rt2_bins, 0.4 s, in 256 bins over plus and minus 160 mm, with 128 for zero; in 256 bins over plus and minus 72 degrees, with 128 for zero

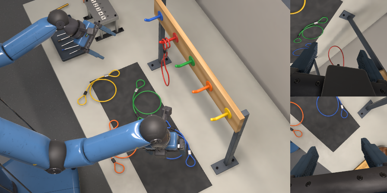R 620 -235 1073, 22 12 -97, 94 -28 18, 94. L 484 274 1008, 69 -8 -72, 59 63 50, 90. Camera 472 -793 2348, 8 51 -85, 98 -18 -2

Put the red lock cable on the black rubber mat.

0 116 82 125 128 127 117 0 153 100 155 168 136 93 24
